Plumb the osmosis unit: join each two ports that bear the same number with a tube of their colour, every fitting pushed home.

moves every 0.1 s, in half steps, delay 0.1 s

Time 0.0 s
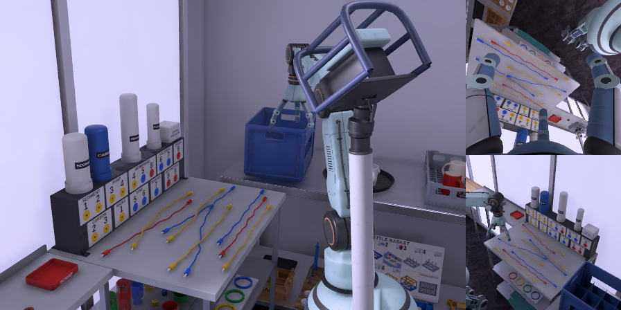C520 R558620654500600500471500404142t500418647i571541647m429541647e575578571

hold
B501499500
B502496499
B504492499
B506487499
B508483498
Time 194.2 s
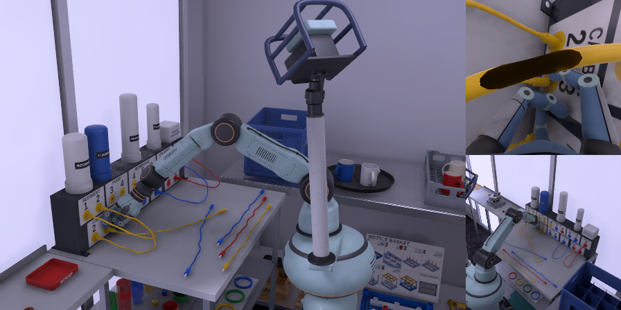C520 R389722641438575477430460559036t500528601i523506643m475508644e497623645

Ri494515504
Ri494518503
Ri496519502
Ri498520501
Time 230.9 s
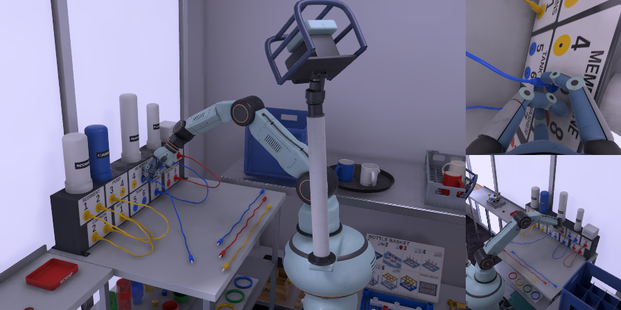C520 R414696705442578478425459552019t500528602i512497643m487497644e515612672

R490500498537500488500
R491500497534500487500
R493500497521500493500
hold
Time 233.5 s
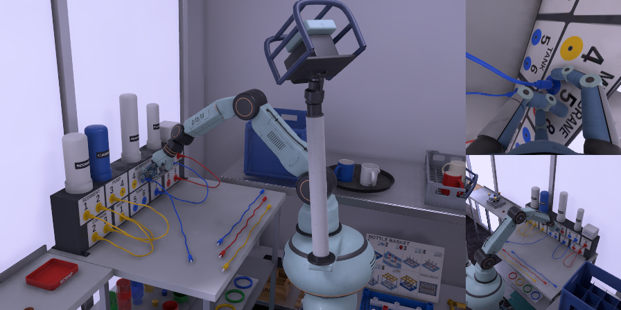C520 R415697703439579505429442540039t500528602i525508643m473507643e518603662

R519508495507506519500i497503503m504504503
R512506498506504511500i498502502
R504500499m502501501
hold
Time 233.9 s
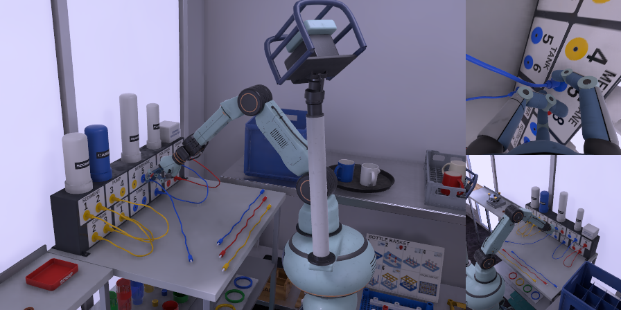C520 R419698702429569512439431539036t500528602i522511646m477512646e522599660

hold
Ri496499500m504499500
Ri489494498m511494498
Ri484491492m516491492
Ri484491492m516491492
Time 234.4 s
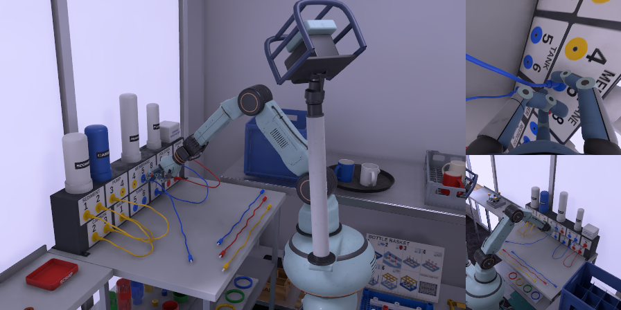C520 R419698702429569512439431539031t500528602i518511646m481511646e522599660

Ri485492491m515492491
Ri485493490m515493490
Ri484495490m515494490
hold
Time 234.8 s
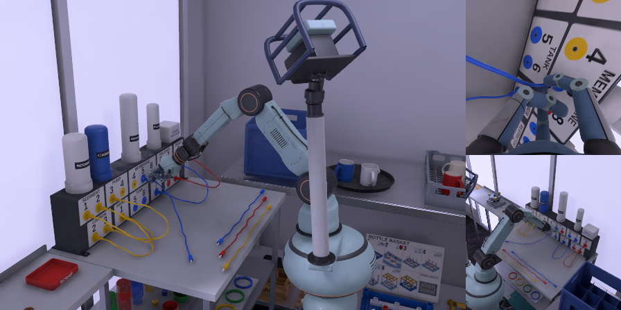C520 R419698702429569512439431539016t500528602i510503642m491503642e522599660

Rt500500498
hold
hold
R496494503
R491490505
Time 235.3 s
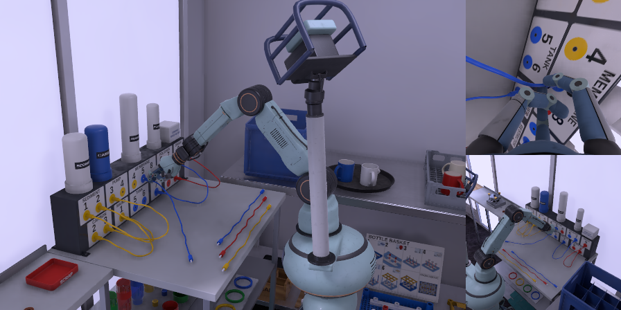C520 R419698702429569512439431539015t500528601i509503641m491503641e522600660

R485492508
R477496510
R472496512t500500502i485502493m514501493
R470498513i486506495m513505495
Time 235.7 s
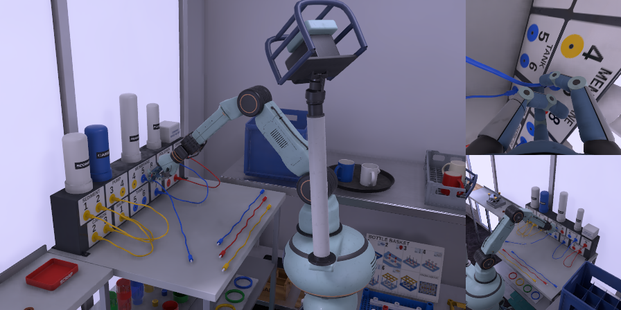C520 R417697703429569512439431539017t500528600i509495638m490495638e521601661

R466498513i488506497m515505495
R462498514t500500498m512506497
R470500513i487509498
hold
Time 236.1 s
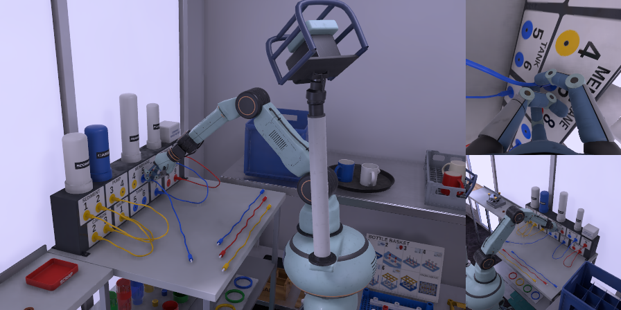C520 R413696705429570511439431539024t500528602i510487634m491487634e519603662

hold
hold
R490504503
R504506499
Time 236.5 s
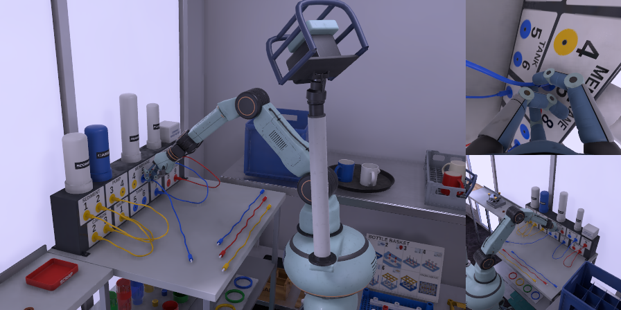C520 R413696705429570511439431539026t500528600i509485633m491486633e519603662

R514506496
R517506495
R512504496t500500502i487505495m512503495
Rt500499500i487501494
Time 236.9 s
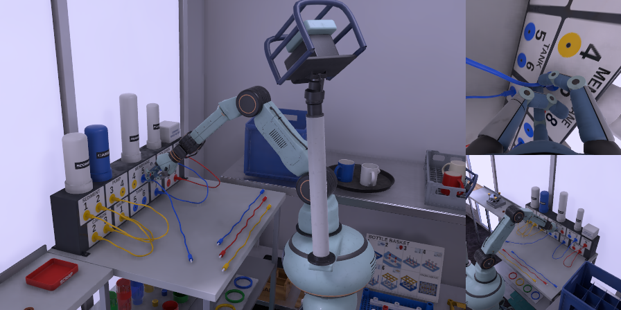C520 R416696703429569512439431539016t500528600i509496639m491497639e521601661

Ri488500494m511499494
Rt500500499i488501495m511500495
Ri507504502m493504502
Ri507504499m492504499
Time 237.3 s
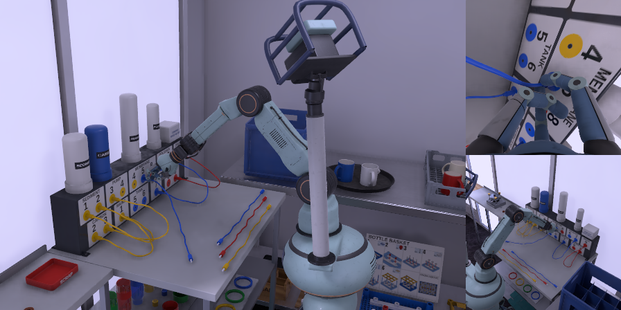C520 R416697703429569512439431539015t500528600i509498640m491499640e521600661

Rt500500501i508504499
Ri508504499m491504500
R500500500t500500502i506507505m495506505
Ri500505504m501505504
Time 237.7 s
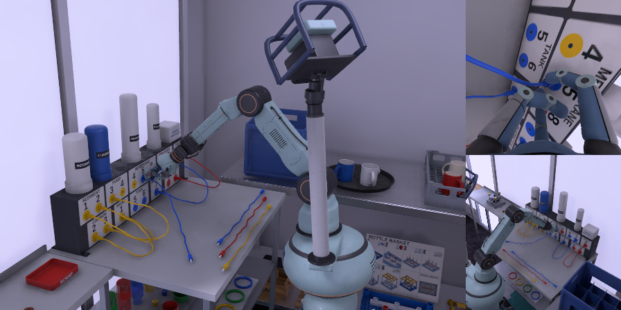C520 R417697703429569512439431539027t500528601i518503639m482503639e521600661

Ri495503503m505503503
Rt500500498i496502503m504502503
Ri498502503m501502503
hold
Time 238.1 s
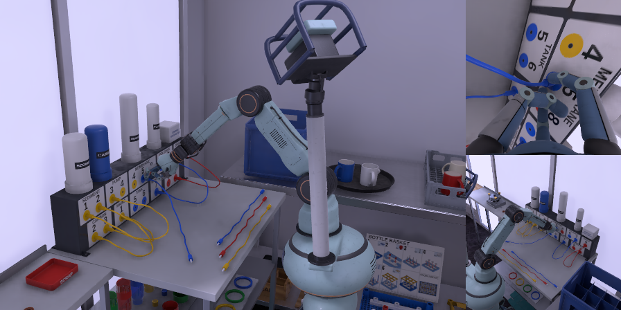C520 R417697703429569512439431539026t500528601i516508644m484508644e521600661

hold
Rm500500501
Rt500500501
R504496499
R517474495500496500500t500500502
R532452487502488498500
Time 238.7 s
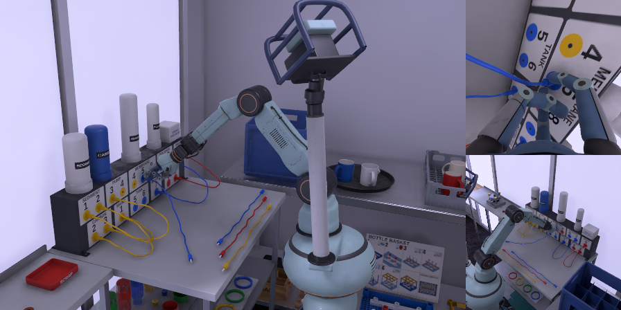C520 R417696703429569511439431539028t500528601i516509646m483509647e521600661

R545456461501468496500
R548474432503450491500
R546496416505442491500
R543514410505440491500
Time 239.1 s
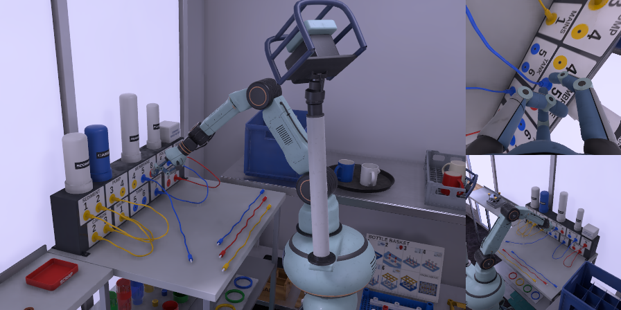C520 R427688692431572494429433519028t500528602i516509646m483509647e529593658

R543526410505440491500
R543532412505440493500
R541534411507438493500
R541536409507438493500
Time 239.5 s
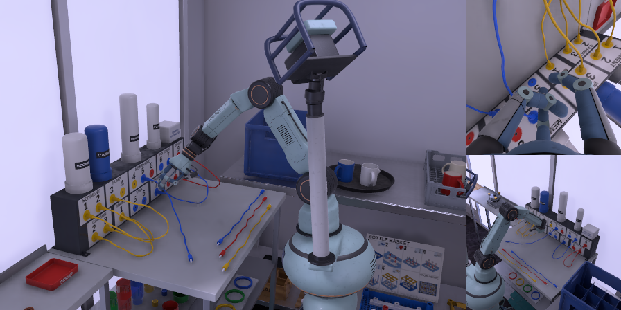C520 R436693672443576469425437482028t500528602i516509646m483509647e531591656

R541536409507440495500
R541534409510440497500
R541534411510440498500
R539534411508440499500
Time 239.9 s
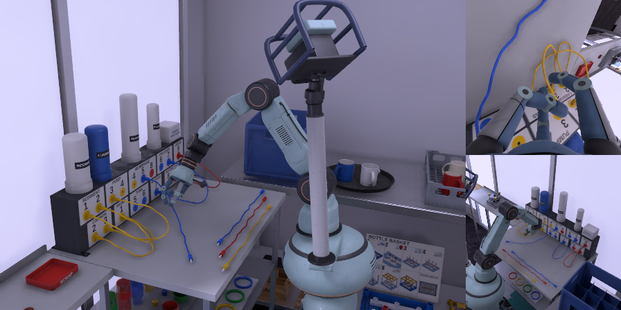C520 R446701651464581454439442446028t500528602i516509646m483509647e528592653

R539534411508442499500
R541534411510442500500
R543534408510440502500
R539532409509442503500
